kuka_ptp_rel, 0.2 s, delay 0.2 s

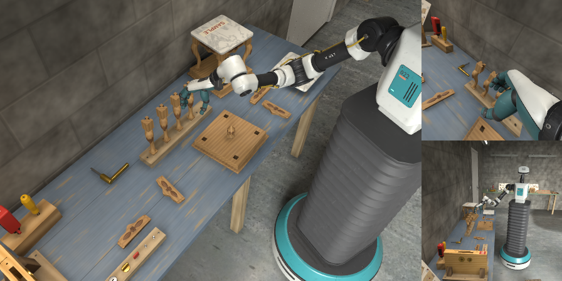R joints 14 35 102 9 -76 61, 521 -464 272, 30 9 -95, 62 -77 12, 54, tips 15 12 125, 21 81 126, 4 81 125, -12 82 122, -28 84 109. Torso joints 457. Base. Camera 955 359 1268, -32 -52 -79, -85 53 0

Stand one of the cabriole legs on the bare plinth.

PTP_REL {A1 7.63, A2 -0.76, A3 -10.40, A4 -3.68, A5 -2.49, A6 -2.34}
GRIP(54.1)
